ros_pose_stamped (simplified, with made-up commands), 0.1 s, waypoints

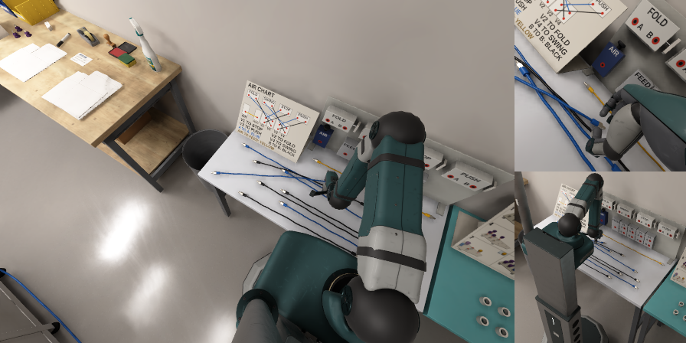R 490 135 912, 9 8 -99, 97 20 11, 13, tips 17 27 106, 18 67 108, 6 43 74. Base. Camera -6 205 1846, 38 22 -90, 50 -86 0
pose: {position: {x: 0.4900, y: 0.1355, z: 0.9115}, orientation: {x: 0.631, y: 0.774, z: 0.058, w: 0.012}}
gripper: {position: 0.0129}
thumb: {thumb_x: 0.0170, thumb_y: 0.0271, thumb_z: 0.1062}
index: {index_x: 0.0175, index_y: 0.0666, index_z: 0.1079}
middle: {middle_x: 0.0062, middle_y: 0.0434, middle_z: 0.0744}
base: {forward: 0.0000, left: 0.0000, turn_left: 0.000}

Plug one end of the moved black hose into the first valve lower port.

pose: {position: {x: 0.5026, y: 0.0198, z: 0.9116}, orientation: {x: 0.636, y: 0.770, z: 0.016, w: 0.045}}
gripper: {position: 0.0130}
thumb: {thumb_x: 0.0172, thumb_y: 0.0273, thumb_z: 0.1064}
index: {index_x: 0.0175, index_y: 0.0665, index_z: 0.1073}
middle: {middle_x: 0.0064, middle_y: 0.0435, middle_z: 0.0743}
